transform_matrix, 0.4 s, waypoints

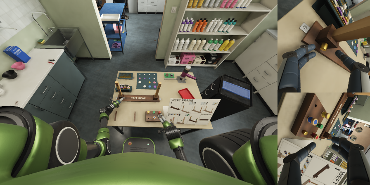R 328 -183 163, 77 23 -59, 39 56 73, 41, tips 0 -30 145, 12 28 147, -12 28 147. L 540 210 45, 70 -26 -66, 31 -72 62, 52, tips 0 40 145, 12 -30 147, -12 -29 146. Base. Camera 98 3 956, 51 2 -86, 4 -100 0
right matrix: -0.498 0.390 0.775 0.328 0.796 0.560 0.229 -0.183 -0.344 0.731 -0.589 0.163; gripper: 0.041; thumb: 0.000 -0.030 0.145; index: 0.012 0.028 0.147; middle: -0.012 0.028 0.147
left matrix: 0.638 0.312 0.704 0.540 0.641 -0.721 -0.261 0.210 0.426 0.618 -0.660 0.045; gripper: 0.052; thumb: 0.000 0.040 0.145; index: 0.012 -0.030 0.147; middle: -0.012 -0.029 0.146
base: 0.000 0.000 0.000

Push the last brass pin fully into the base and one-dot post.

right matrix: -0.633 0.243 0.735 0.342 0.560 0.800 0.217 -0.189 -0.535 0.549 -0.642 0.136; index: 0.012 0.029 0.147; middle: -0.012 0.029 0.147
left matrix: 0.729 0.203 0.654 0.484 0.473 -0.839 -0.267 0.199 0.495 0.504 -0.708 0.085; gripper: 0.046; thumb: 0.000 0.032 0.146; index: 0.012 -0.031 0.147; middle: -0.012 -0.030 0.146
